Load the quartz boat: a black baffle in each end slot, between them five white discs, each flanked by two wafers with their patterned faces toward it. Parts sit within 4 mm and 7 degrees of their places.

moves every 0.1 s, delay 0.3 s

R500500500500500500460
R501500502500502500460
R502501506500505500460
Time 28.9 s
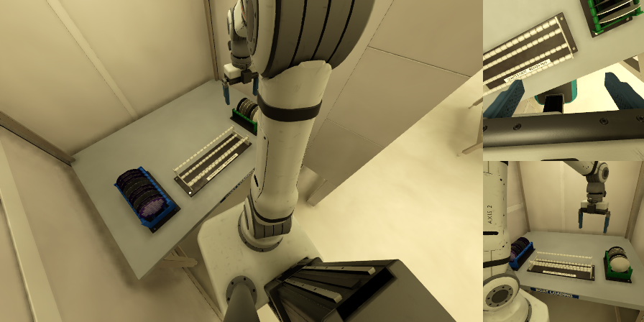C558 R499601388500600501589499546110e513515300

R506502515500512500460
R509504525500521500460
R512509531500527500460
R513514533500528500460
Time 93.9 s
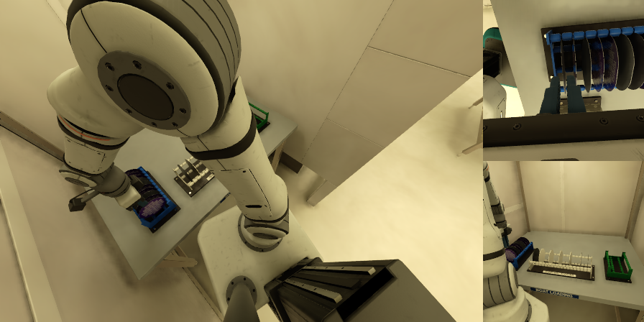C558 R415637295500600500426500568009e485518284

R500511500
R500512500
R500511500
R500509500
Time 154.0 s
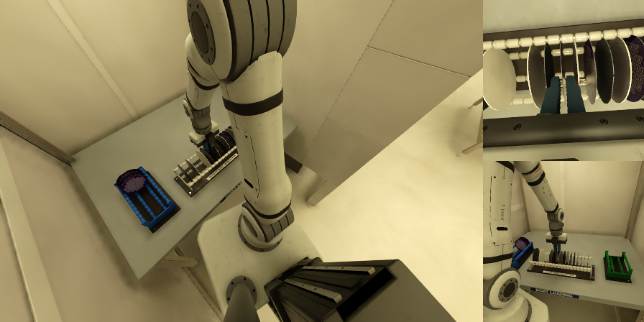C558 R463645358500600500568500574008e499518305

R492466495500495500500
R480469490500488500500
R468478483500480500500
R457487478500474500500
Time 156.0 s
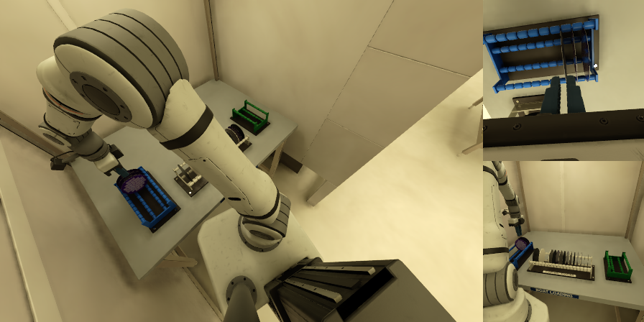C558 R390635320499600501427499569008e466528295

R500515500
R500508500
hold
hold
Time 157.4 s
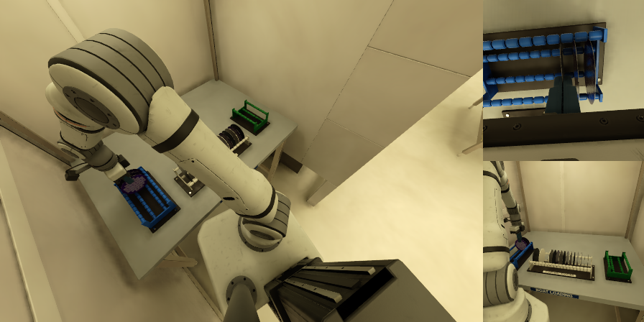C558 R389645319499600500426499568000e461531296

R500490500
R500477500
R501459500
R500446500
R500443500
R503450502500503500500
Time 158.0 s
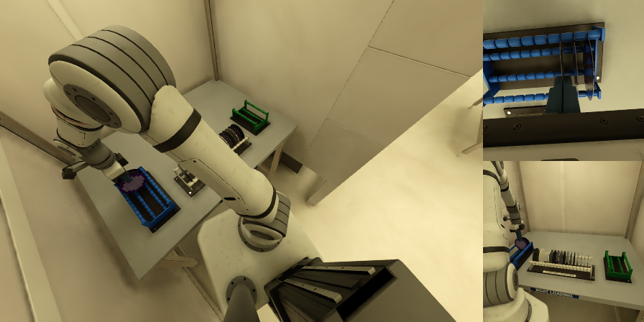C558 R389639319499600500427499568000e465529295

R511461505500508499500
R522473509500516499500
R533484513500525500500
R542492517500532500500
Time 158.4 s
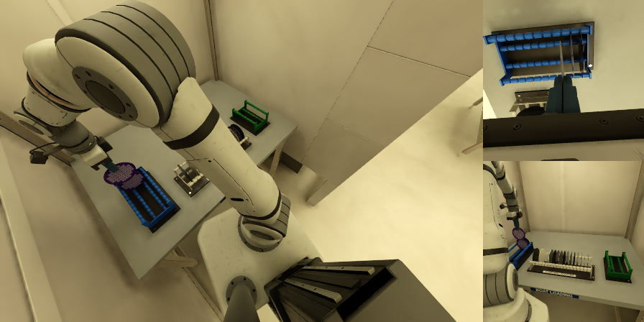C558 R390618320499600500428499570000e474524293

R546497518500534500500
R546499518500535499500
R545500518500535499500
R546500519500535499500
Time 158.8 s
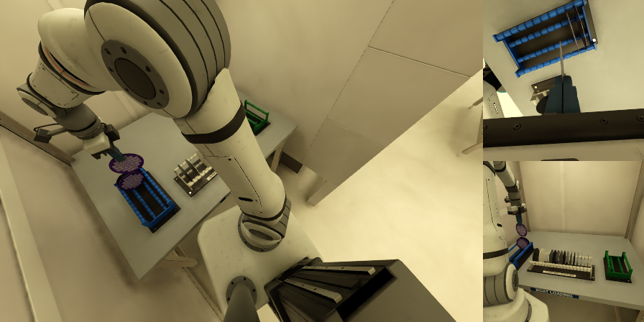C558 R404612325499600500458499591000e487518292

R546500519500535499500
R546500518500535499500
R546500518500535500500
R544505518500534500500
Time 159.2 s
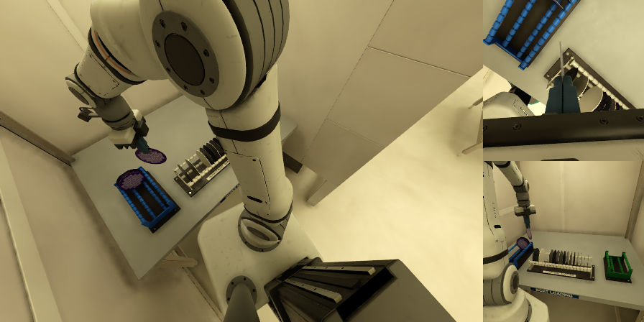C558 R423612333499600500507500600000e498515290

R540514516500531499500
R531525513500524499500
R519536508501514499500
R509543503501506499500
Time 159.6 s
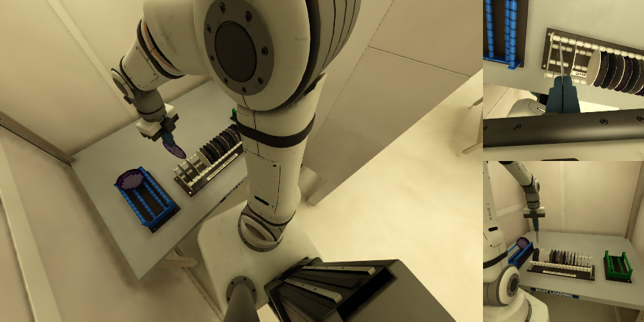C558 R441613340499600500553501585000e507514287

R503544501
R500538500500501500500
R500529500
R500520499
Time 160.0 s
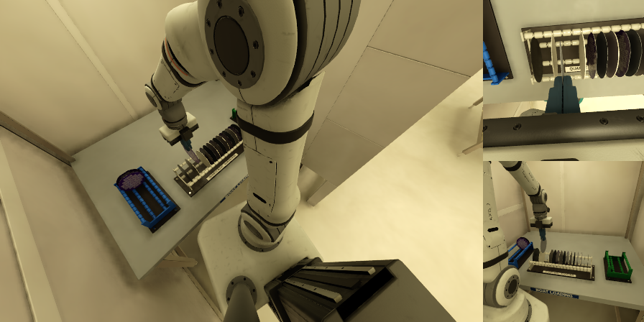C558 R449628343500600501568500574000e502515292

R500511500
R500504500
hold
R500500500
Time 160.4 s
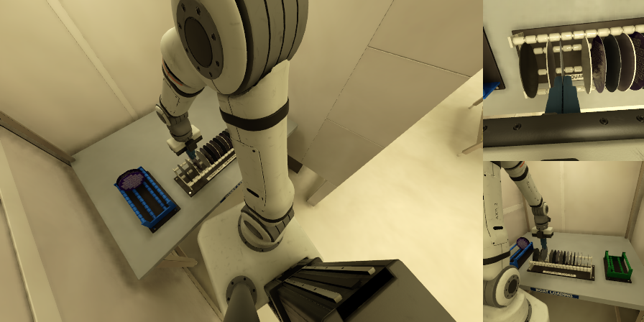C558 R449639343500600500568500573000e498517297

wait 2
R500501500
R500503500
R500505500
R500506500
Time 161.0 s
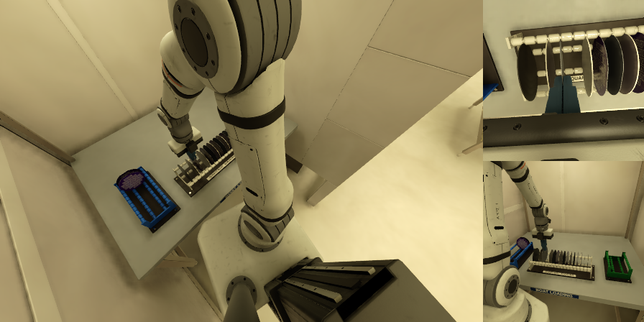C558 R449640343500600501568500573000e497517297

R500506499
R500506500
R500506500
R500506500
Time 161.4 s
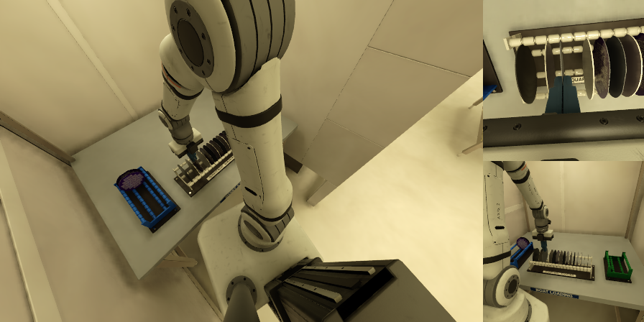C558 R449643343500600500568500573000e496517298

R501504500
R500502500
hold
hold
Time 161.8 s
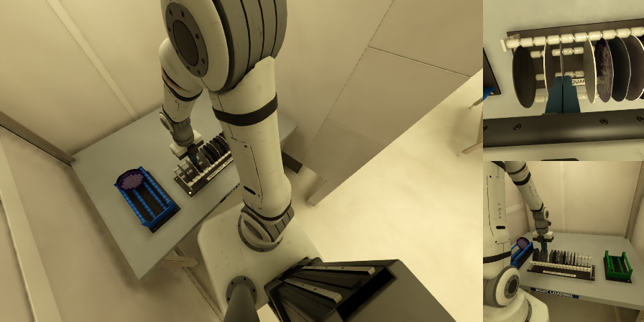C558 R449645343500600501568500573000e495518299

R500500500
R500500500500500501510
R500500500500500501509
hold
hold
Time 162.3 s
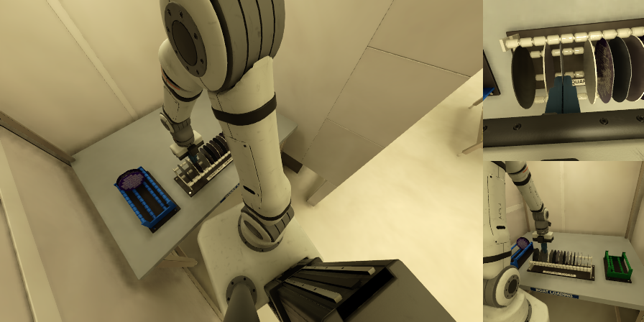C558 R449645343499600500568500573002e494518300

R500497500
R500490500
R500481500
R499470499500501500500
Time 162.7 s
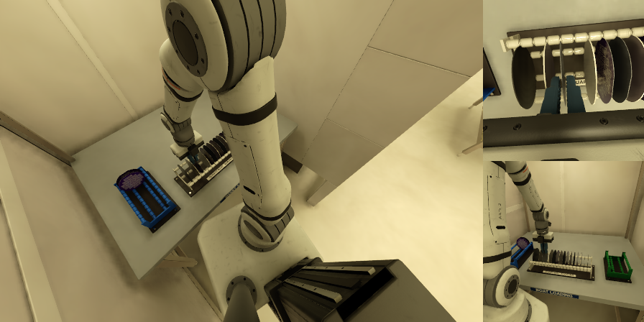C558 R449645343499600500568500573008e495518299

R492466497500506500500
R480469493500514499500
R467478490499523499500
R456488487499530500500
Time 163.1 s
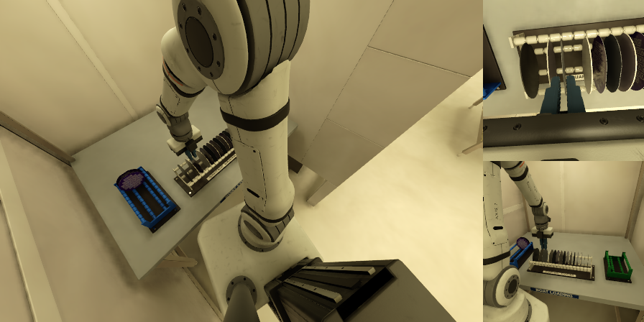C558 R447634343499600501570500571008e500516294

R451495484500535500500
R449498483500537500500
R448499483500537500500
R449500483500537500500
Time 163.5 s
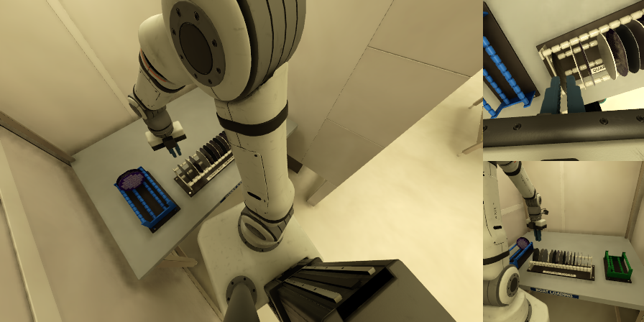C558 R431628337500600500592500539008e495517294

R448501483500537500500
R449501483500537501500
R449502484500537501500
R451505484500536501500
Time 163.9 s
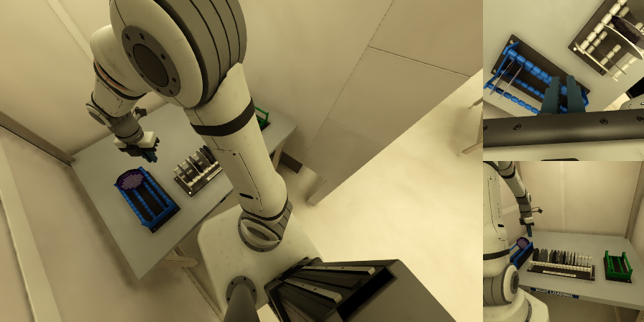C558 R410628331500600501599500488008e482521296

R456512486500532501500
R468520489500523500500
R482526494500514500500
R493529497500506501500
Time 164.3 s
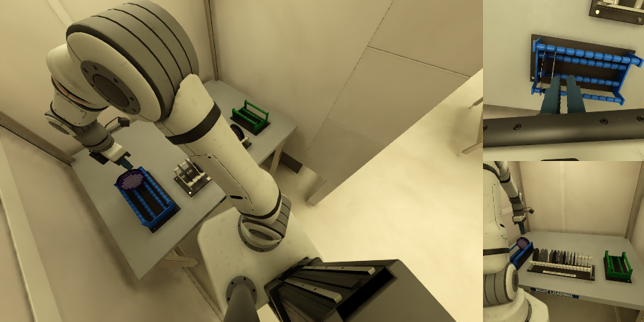C558 R391630324500600501582501442008e468527296

R498527500500502501500
R500521500
R500514500
R501508500
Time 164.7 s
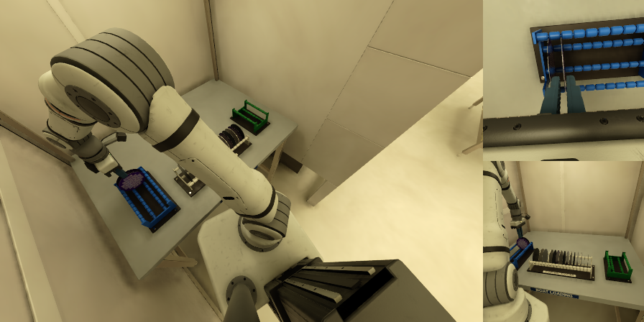C558 R386641322500600501574501432008e460532297

hold
R500501500
hold
hold
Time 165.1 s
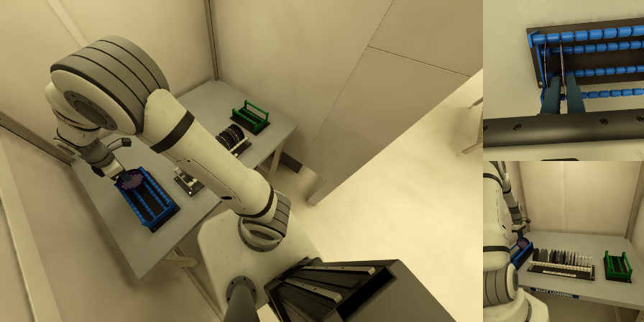C558 R386645322499600501574501432008e459534298

hold
R500500500500500500492
hold
hold
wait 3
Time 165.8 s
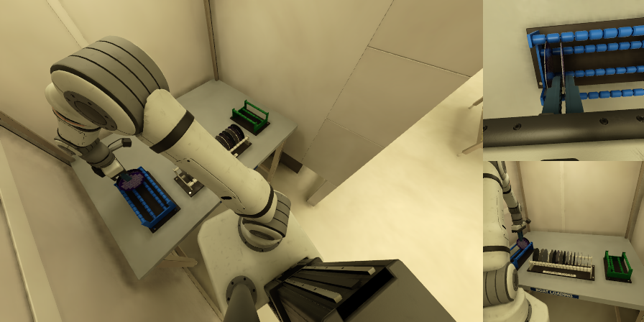C558 R386645322499600501574501432000e458534298

R501496500
R501490500
R500476500
R500459499
R500446500
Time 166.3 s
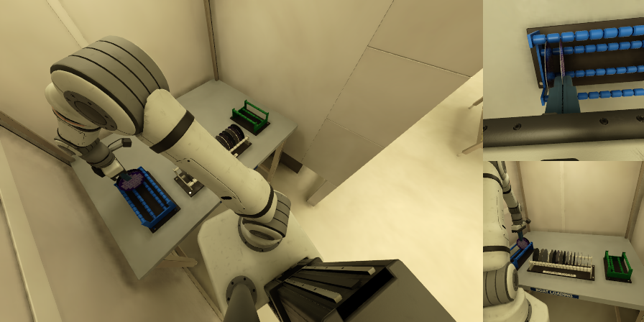C558 R386645322499600501573501432000e459533298

R501444500
R504450502499497500500
R512461504499491500500
R524472509500483500500
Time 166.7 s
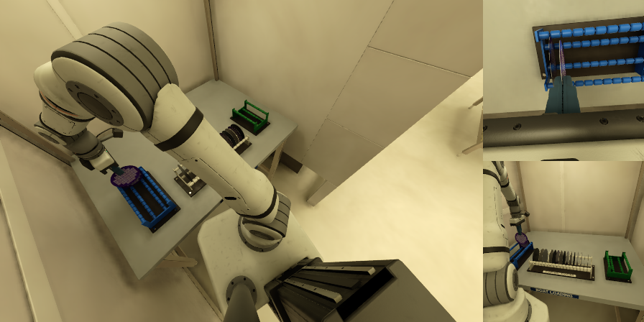C558 R386628322499600501574501432000e467528295

R538483514500475500500
R547492517500469499500
R551497518500466500500
R552499518500465500500
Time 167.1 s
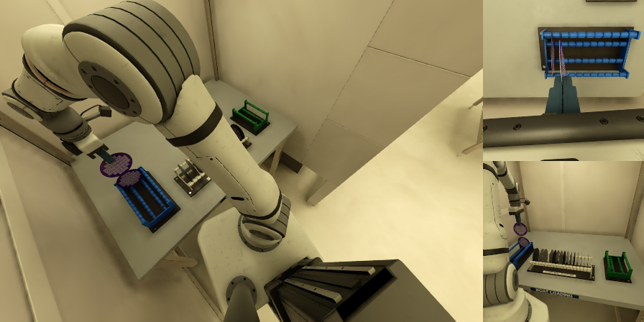C558 R392613325499600500584501445000e477522294

R552500518500465500500
R552500519500465499500
R551500519500464499500
R552500519501464500500
